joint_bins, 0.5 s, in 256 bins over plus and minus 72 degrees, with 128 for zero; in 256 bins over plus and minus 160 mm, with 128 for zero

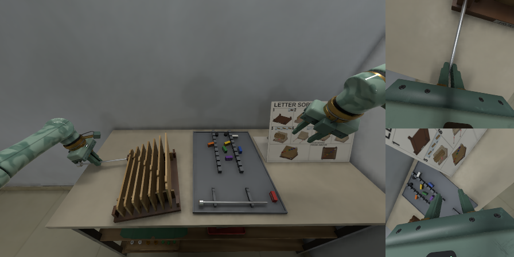R joints 110 72 -92 110 -126 97 -132, 512 -379 1036, 34 0 -94, -60 -77 -22, 40. L joints 67 51 -59 56 114 -97 -52, 558 447 821, 4 -22 -97, -99 -16 0, 7. Torso joints 295. Base. Head 0 39. Camera 169 0 1341, 78 0 -63, 0 -100 0

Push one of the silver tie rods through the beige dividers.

128 128 128 128 128 128 128 93 128 125 126 138 125 130 140 0 128 128 128 128 128 128
